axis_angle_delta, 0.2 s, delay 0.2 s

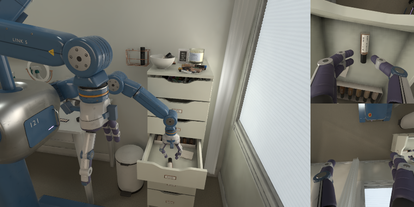R 547 -225 466, 0 0 -100, 0 100 0, 126, tips 0 -75 146, 12 74 147, -12 74 147. L 693 253 89, 7 1 -100, -99 -10 -7, 41, tips 0 29 145, 12 -28 146, -12 -28 146. Camera 730 -550 760, -15 90 -41, 98 17 2

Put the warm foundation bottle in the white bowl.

right position: 0.0 0.0 0.0; rotation: -0.09 -1.00 0.01 0.1
left position: 0.0 -0.1 -0.8; rotation: 0.07 -0.94 -0.33 0.1; gripper: 5.0; thumb: 0.0 0.5 0.0; index: 0.0 -0.5 0.0; middle: 0.0 -0.5 0.0
